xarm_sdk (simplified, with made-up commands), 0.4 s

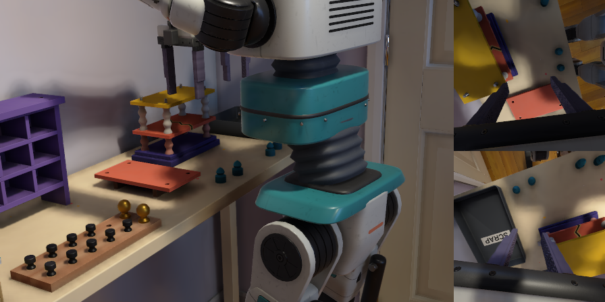R 454 -257 207, -2 0 -100, 29 96 0, 52. L 407 -6 208, 0 -2 -100, -100 4 0, 92. Base. Camera -673 1049 510, 64 -71 -29, -75 -66 -4
right.set_servo_cartesian([453.8, -257.4, 206.8, -179.9, -1.0, 163.3])
right.set_gripper_position(345)
left.set_servo_cartesian([407.5, -5.9, 208.4, 179.8, -1.0, -92.1])
left.set_gripper_position(609)
base.move(0.0, 0.0, 0.0)

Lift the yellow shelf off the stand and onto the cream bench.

right.set_servo_cartesian([547.6, -233.0, 220.1, -179.8, -0.9, 120.5])
right.set_gripper_position(627)
left.set_servo_cartesian([501.8, 27.7, 220.2, 180.1, -1.0, -84.0])
left.set_gripper_position(621)
base.move(0.1, 0.0, 0.0)
